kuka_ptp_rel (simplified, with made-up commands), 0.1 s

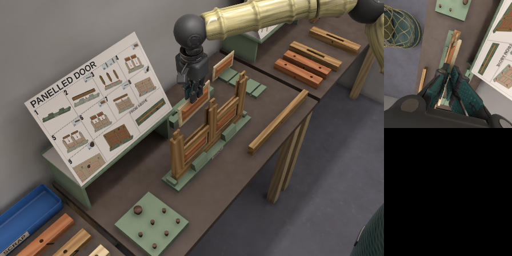R joints 132 21 59 84 -52 -87 -36, 783 -45 362, 0 -7 -100, 100 -7 0, 6. Torso joints 561. Camera 285 661 1187, 38 -54 -75, -81 -58 0

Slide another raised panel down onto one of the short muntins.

PTP_REL {A1 -0.09, A2 0.04, A3 -0.02, A4 0.11, A5 -0.08, A6 0.13, A7 -0.20}
GRIP(0.4)
